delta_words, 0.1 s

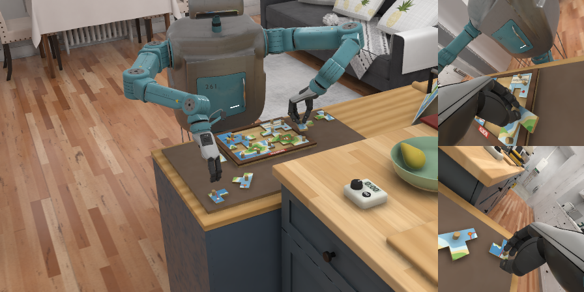R -72 896 1469, 1 100 1, 24 1 -97, 18, tips 15 30 125, 24 63 125, 6 63 125. L 243 887 1806, 0 100 -1, 95 -1 -30, 5, tips 15 -36 125, 24 -56 126, 7 -55 126. Base. Camera 968, -3 48 88, 100 6 0

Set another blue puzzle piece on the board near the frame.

R left 1 down 4 near 26 tipnear 1 cw 11 open 1t500500500i500500500m500500500 L left 38 away 16 cw 19 close 5t500496499i499501499m500503499
